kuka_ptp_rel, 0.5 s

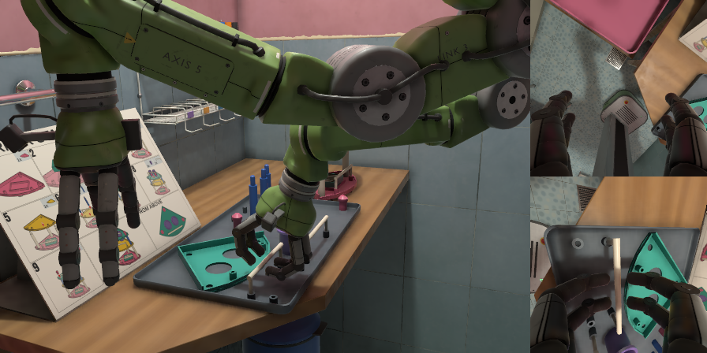R joints -58 -29 72 48 9 -87 69, 372 144 37, 39 12 -91, 87 26 41, 20, tips 18 -18 130, 18 18 131, -18 18 131, -18 -18 130. L joints 46 -36 94 58 114 155 -156, 330 452 196, 0 0 -100, 71 -70 0, 126, tips 18 74 147, 18 -74 147, -18 -74 147, -18 74 147. Torso joints 758. Base. Camera -141 731 409, 63 -73 -27, -77 -64 -4

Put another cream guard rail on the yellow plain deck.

R: GRIP(3.6)
R: SET_thumb({thumb_x 0.0, thumb_y 5.7, thumb_z 0.0})
R: SET_index({index_x 0.0, index_y -7.9, index_z 0.0})
R: SET_middle({middle_x 0.0, middle_y -7.9, middle_z 0.0})
R: SET_ring({ring_x 0.0, ring_y 7.8, ring_z 0.0})
